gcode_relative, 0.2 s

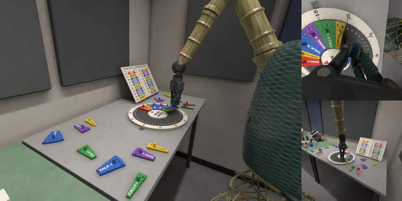R 560 -283 82, 0 2 -100, -85 53 1, 11. Camera 353 644 417, 36 -87 -33, -92 -40 5

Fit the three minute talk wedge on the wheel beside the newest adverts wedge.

G91 G1 X-6.7 Y-27.4 Z-6.8 A0.3 B0.2 C-1.3 S0.0
